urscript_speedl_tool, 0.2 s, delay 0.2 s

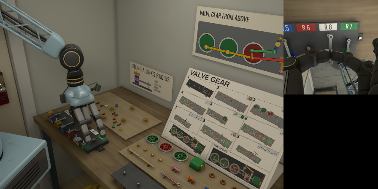R -223 549 837, 7 99 -8, 64 -10 -76, 0, tips 0 -14 158, 30 100 174, 0 8 161, -30 100 174. Base. Camera 612, 1 44 90, 100 -1 0

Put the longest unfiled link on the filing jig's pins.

speedl(in_tool([0.000, -0.001, 0.008, -0.01, 0.02, 0.00]), a=5)
rq_move(254)
set_thumb([0.000, 0.000, 0.000])
set_index([0.000, 0.000, 0.000])
set_middle([0.000, 0.000, 0.000])
set_ring([0.000, 0.000, 0.000])
set_base([0.000, 0.000, 0.00])
